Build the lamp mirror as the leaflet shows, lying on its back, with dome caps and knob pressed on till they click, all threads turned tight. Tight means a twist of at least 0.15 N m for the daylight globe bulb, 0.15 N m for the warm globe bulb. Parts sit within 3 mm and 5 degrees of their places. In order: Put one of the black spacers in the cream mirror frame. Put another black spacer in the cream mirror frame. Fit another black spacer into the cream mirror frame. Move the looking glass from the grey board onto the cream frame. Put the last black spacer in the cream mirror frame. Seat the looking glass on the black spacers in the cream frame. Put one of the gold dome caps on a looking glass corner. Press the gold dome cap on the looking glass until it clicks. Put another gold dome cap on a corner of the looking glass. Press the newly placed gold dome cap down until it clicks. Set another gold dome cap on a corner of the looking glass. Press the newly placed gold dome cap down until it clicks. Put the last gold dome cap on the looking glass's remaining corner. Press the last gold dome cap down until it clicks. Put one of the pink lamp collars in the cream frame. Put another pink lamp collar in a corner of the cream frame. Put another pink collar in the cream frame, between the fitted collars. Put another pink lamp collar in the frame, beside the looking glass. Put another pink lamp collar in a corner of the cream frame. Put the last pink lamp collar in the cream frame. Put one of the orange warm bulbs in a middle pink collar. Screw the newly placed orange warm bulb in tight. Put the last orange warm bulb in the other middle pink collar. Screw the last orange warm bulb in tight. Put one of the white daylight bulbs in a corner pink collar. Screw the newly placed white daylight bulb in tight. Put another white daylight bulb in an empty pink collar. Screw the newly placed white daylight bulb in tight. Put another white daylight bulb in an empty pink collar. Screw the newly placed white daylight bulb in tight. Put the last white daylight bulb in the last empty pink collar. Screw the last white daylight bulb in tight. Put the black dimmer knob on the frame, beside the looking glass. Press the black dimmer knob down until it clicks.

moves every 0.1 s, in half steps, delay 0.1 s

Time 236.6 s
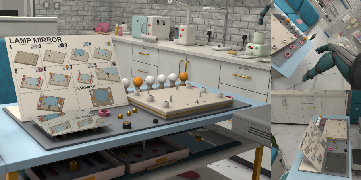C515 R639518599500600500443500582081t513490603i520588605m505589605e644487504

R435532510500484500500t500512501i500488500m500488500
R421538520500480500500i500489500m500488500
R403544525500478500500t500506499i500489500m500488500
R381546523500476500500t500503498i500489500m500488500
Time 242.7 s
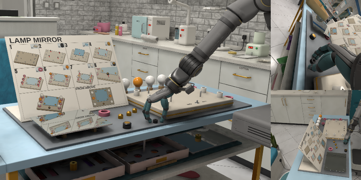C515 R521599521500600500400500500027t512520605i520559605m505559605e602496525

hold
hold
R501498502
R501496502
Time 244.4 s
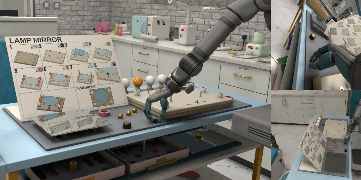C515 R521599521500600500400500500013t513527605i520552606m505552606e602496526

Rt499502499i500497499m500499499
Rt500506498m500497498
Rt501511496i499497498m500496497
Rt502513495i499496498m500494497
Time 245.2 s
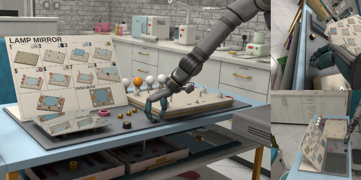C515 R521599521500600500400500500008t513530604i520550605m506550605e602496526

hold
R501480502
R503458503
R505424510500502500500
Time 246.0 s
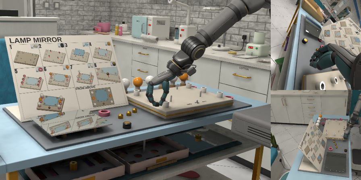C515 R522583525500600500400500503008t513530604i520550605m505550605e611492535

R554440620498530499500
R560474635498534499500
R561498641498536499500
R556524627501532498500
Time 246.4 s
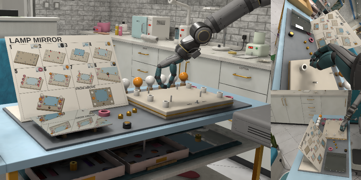C515 R531573543499600500402499519008t513530604i520550605m505550605e624487536

R547542608501528498500
R533554572501518498500
R519552541
R509536517500504500500
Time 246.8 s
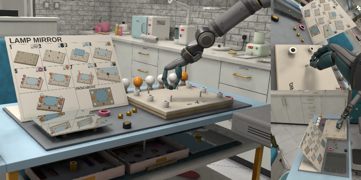C515 R538579559500600500406500533008t513530604i520550605m505550605e626487538

hold
hold
hold
R500500500
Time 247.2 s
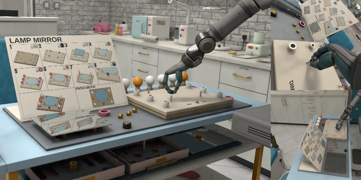C515 R538583560500600500406500534008t513530604i520550605m505550605e624488539

hold
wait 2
R501500502
R501504502
R501508502502502501500
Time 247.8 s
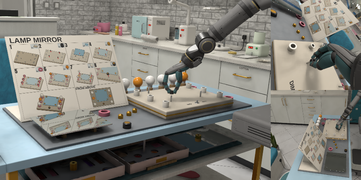C515 R538583560500600500406500534008t513530604i520550605m505550605e624488539

R500512500
R500514500
R500514500500500500500
R501514502
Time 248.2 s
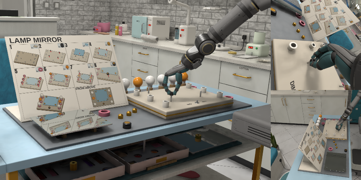C515 R538585560500600501406500535008t513530604i520550605m505550605e622488538

R501514502
R501514502
R501516502
R501514502
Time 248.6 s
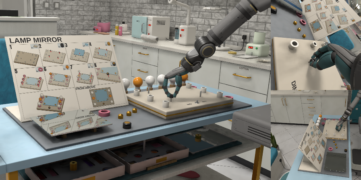C515 R538587560500600500406500534008t513530604i520550605m505550605e621488538

R500514500
R502514501
R500514500
hold
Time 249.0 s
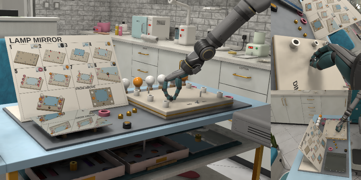C515 R538590560500600500406500534008t513530604i520550605m505550605e618489537

hold
R501500502
hold
hold
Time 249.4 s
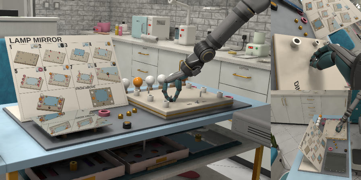C515 R538591560500600500406500534008t513530604i520550605m505550605e617489537

hold
hold
hold
R500500500
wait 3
Rt502510497m500496499
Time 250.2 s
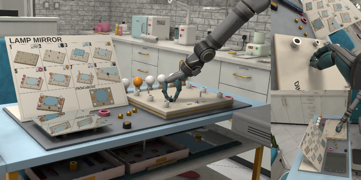C515 R538591560500600501406500534008t513530604i520550605m505550605e617489536

R502498501t501504499i500497500m500498500
Rt500499500i500501500m500501500
R501496502t500499500
R501496502t500498500i500502500m500502500
R499490502t500498500i500502500m500502500
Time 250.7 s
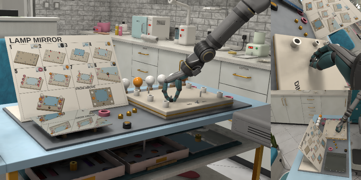C515 R538591560500600501406500534011t513528605i520552605m505551605e617489536

R502478501t500496500i500504500m500504500
R501464502t500490500i500509500m500509500
R502452513500498500500t500486500i500513500m500513500
R502448530500492500500i500510500
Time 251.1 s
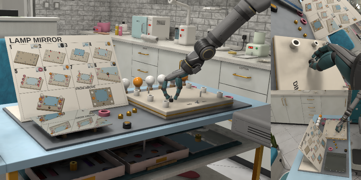C515 R538588560500600501406500534020t512524605i520556605m505555605e620489537

R504456564498482499500
R507468598498472499500
R506478633498464501500e562560652
R508486655499460502500e566588665
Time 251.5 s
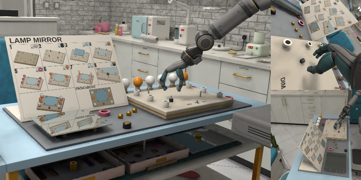C515 R539581567501600500404501527041t512513605i520566605m505566605e626489546

R509494665499456502500e561612660
R510500670501456502500e545628638
R511506668501456502500
R512512664501456502500
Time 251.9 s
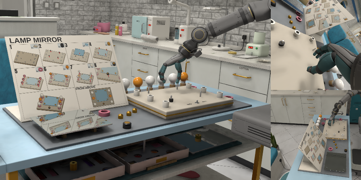C515 R540580591500600500400500505041t512512605i520566605m505566605e635505571

R512524651500458500500
R511536633500464500500
R507546596500474500500
R505548562502484501500
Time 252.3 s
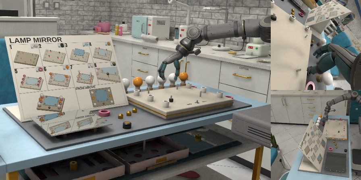C515 R541582616500600500402500481041t512512605i520566605m505566605e633525584

R504536530
hold
hold
hold
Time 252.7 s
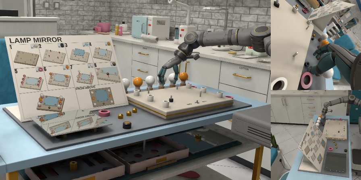C515 R542589624500600500403499474041t512512605i520566605m505566605e628533586

hold
hold
R497520503t500506500i500495500m501495500
R494542505499498498500
R494558505i500495500m500495500
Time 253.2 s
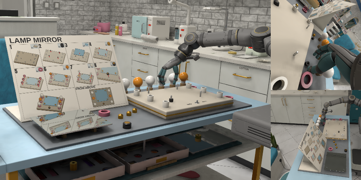C515 R542590624500600500403500475037t512515605i520564605m505564605e628534586

R495558503t500505500i500495500m500495500
R499540502500500500500t500504500i500495500m500495500
R500522500t500504500i500495500m500495500
Rt500505500i500494500m500495500
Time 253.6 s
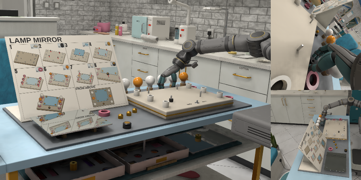C515 R541599625501600500404500474025t512520605i520558605m506558605e626538587

Rt500505500i500494500m500495500
Rt500505500i500494500m500495500
Rt500505500i500494500m500495500
Rt500505500i500494500m500495500
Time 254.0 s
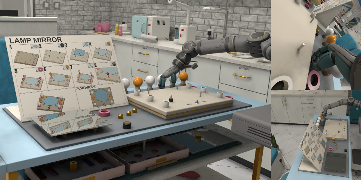C515 R541599625500600500403500474013t513526605i520551606m505552605e626539587

Rt500501500i500494500m500494500
Rt500504499i499498499m500498499
Rt501509497i499497498m500498498
Rt502514495i499496497m499497497
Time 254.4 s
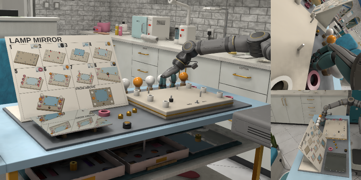C515 R541599625500600500403500474010t512526605i520547606m506549606e626539587

Rt502513496i499495498
R500488500t501510497
R500472500i498494498m500495498
R502444501500502500500
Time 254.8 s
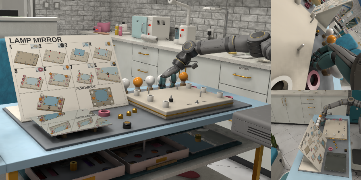C515 R541599625500600500403500474008t513529604i521549606m505549605e626539587

R502414499500506500500
R507392492500520500500
R513382483500538500500e548410479
R521394473500562500500
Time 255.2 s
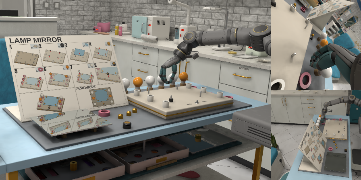C515 R541586624500600500402500479008t512529604i520549606m505549605e627532586

R528420462500584500500
R532456455500600500500
R536488450498608499500
R536516454498604501500
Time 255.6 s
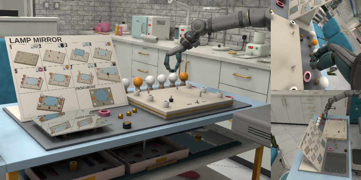C515 R545573618501600501403501524008t512529604i520549605m505549605e636513578

R532536462499592502500
R525546472499570502500
R515548486501542502500
R508538494
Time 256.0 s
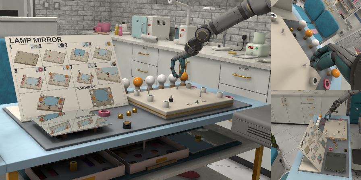C515 R550579612500600500425501566008t512529604i520549605m505549605e630496559

R504524499500508500500
hold
hold
hold
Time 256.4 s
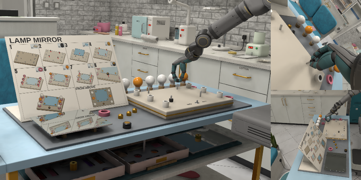C515 R550583612500600500429500570008t512529604i520549605m505549605e626495557

hold
R500502500
R500506500
R500510500
R500512500
R500514500
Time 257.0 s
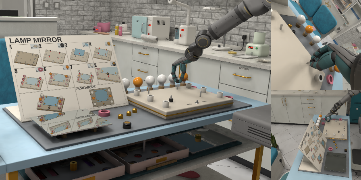C515 R550584612500600500429500570008t512529604i520549605m505549605e625495557

R500516500
R499516502
R501516502
R500514500
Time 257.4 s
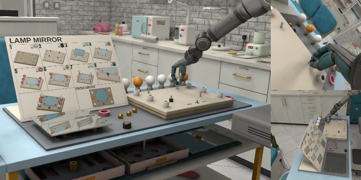C515 R550586612500600500429500570008t512529604i520549605m505549605e624496557

R502514501
R502516501
R500516500
R500516500
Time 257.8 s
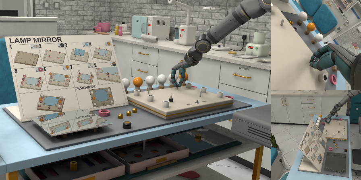C515 R550589612500600500429500570008t512529604i520549605m505549605e623496558

R500512500
R500508500
hold
hold
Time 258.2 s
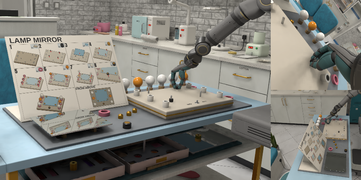C515 R550591611500600500429500570008t512529604i520549605m505549605e621497558

hold
Rt501508498m500496499
R501498502t501504499i499497499m500498499
Rt500499500i500501500m500501500
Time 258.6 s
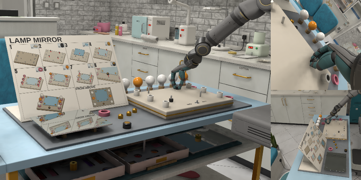C515 R550591611500600500429500570008t512528604i520548605m505549605e621497558

R501496502
R502494501t500499500i500502500m500502500
R500490500t500498500i500502500m500502500
R500476500t500496500i500504500m500504500
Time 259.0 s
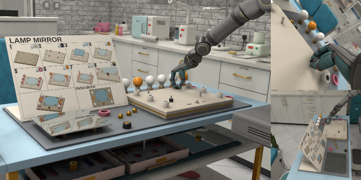C515 R550591612500600500429500570012t512527604i520551606m505551605e622497558

R498462499t500491500i500511500m500510500
R486450498500496500500t501487500i500515500m500514500
R470448495499488502500i500512500
R432460490494474505500
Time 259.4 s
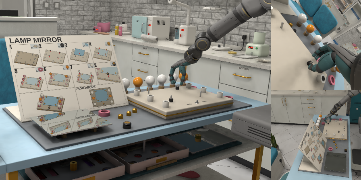C515 R549585611500600500428500570033t512517605i520563606m505562605e624496557

R398478485491462508500e496552570
R366496481489452509500
R352508479487446509500
R352520479487446509500
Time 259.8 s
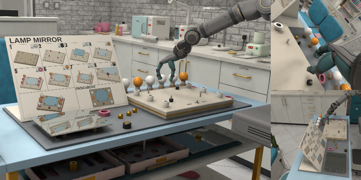C515 R533581609498600495416501554041t513512604i520566606m505566605e624502566

R364530479488450507500
R396540484490460505500
R429542487494472505500
R462532493
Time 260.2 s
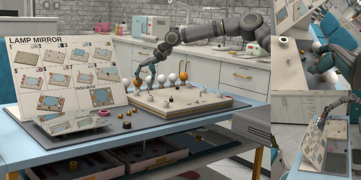C515 R513586605497599488405501530042t513512604i520566606m505566605e612521576

hold
R494506498499498502500
hold
hold
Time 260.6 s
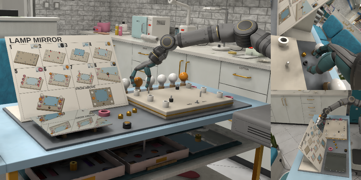C515 R509589605497599487403500525042t513512604i520566606m505566605e608528577

hold
Rt500506500i500495500m500495500
R502504501
R501522498i500494500m500495500
R499542496t500502500i500498500m500499500
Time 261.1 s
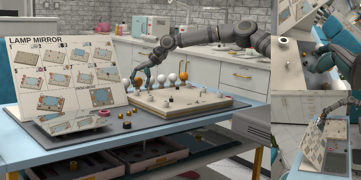C515 R509589605496599487403500525035t513516605i520563606m505563605e608528577

R500552494t500506499i500496499m500497499
R500552492t499500500i500498500m500499500
R500536494t500503499i500496499m500498499
Rt500499500i500501500m500499500
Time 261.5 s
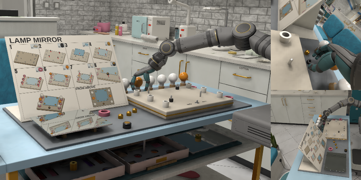C515 R509596604496599487403500525027t513520604i520559605m505560605e607531577

Ri500501500
hold
R502500501
Rt500499501
Rt500504500i500495500m500496500
R502500501t500504500
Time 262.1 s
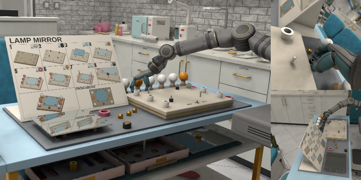C515 R509599603496599487403500525027t513520604i520559605m505559605e607532577

Rt500505500i500495500m500496500
Rt500504500i500495500m500496500
Rt500503500i500495500m500496500
Rt500504500i500495500m500496500
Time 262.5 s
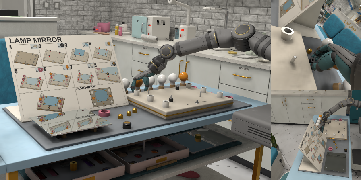C515 R509599603496599487403500525017t513525604i520554605m505554605e607532577

R500500500t500504500i500495500m500496500
Rt500501500i500499500m500496500
Rt500499500m500496501
R502500501m500496500
